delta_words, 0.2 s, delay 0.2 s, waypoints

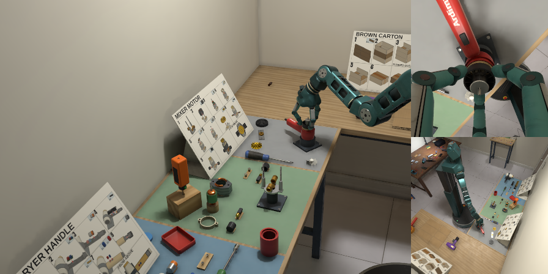R 355 1024 1749, 0 100 0, 92 0 -38, 42, tips 0 -30 152, 25 15 152, -25 14 152. Base. Camera 1134, -4 52 85, 100 8 0

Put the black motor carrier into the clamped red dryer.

R up 2 tipaway 0 open 2t500498500i501501500m499501500 B499500500
